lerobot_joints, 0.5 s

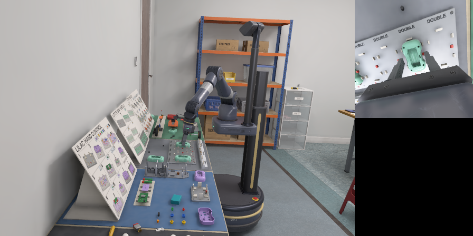R joints -58 62 57 -11 56 65, 414 500 26, 19 0 -98, -2 -100 0, 56. Torso joints 469. Base. Camera 482 2137 582, -1 -97 -24, -100 0 4
{"j1.pos": -58.0, "j2.pos": 61.6, "j3.pos": 57.0, "j4.pos": -11.3, "j5.pos": 55.9, "j6.pos": 65.0, "grip.pos": 51, "t1.pos": 469.1, "forward.pos": 0.0, "left.pos": 0.0, "turn_left.pos": 0.0}

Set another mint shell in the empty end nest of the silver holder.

{"j1.pos": -50.7, "j2.pos": 49.6, "j3.pos": 70.0, "j4.pos": -5.2, "j5.pos": 53.3, "j6.pos": 35.6, "grip.pos": 58, "t1.pos": 469.1, "forward.pos": 0.0, "left.pos": 0.0, "turn_left.pos": 0.0}
